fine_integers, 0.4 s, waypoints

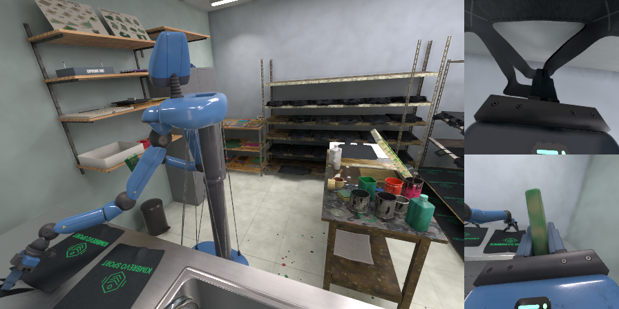R 436 -61 396, 55 79 25, 71 -61 36, 26. L 624 692 200, 41 71 -57, -86 51 1, 2. Base. Camera -378 1215 909, 9 -93 -36, -99 -7 -9
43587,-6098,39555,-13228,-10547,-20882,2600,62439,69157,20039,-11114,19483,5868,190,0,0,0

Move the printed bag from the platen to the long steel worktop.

43554,-6080,39613,-13217,-10556,-20891,3,63900,72902,17641,-10514,20278,5108,72,-19,-8,1
